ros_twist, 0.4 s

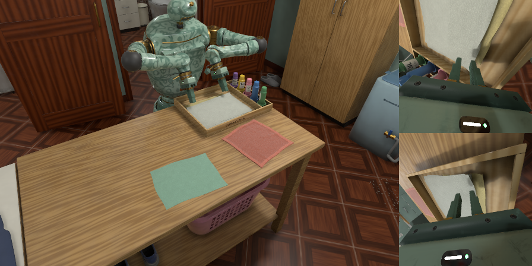R 457 -107 55, 49 0 -87, -87 0 -49, 20. L 454 111 55, 51 9 -86, -86 -1 -51, 20. Base. Camera 1456 -691 795, -65 41 -64, 53 85 0

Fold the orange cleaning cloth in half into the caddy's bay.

right_twist: {linear: {x: -0.023, y: 0.000, z: 0.098}, angular: {x: 0.00, y: 0.10, z: 0.00}}
right_gripper: {position: 0.026}
left_twist: {linear: {x: -0.024, y: -0.002, z: 0.097}, angular: {x: -0.04, y: 0.10, z: -0.01}}
left_gripper: {position: 0.026}
cmd_vel: {linear: {x: 0.000, y: 0.000}, angular: {z: 0.000}}
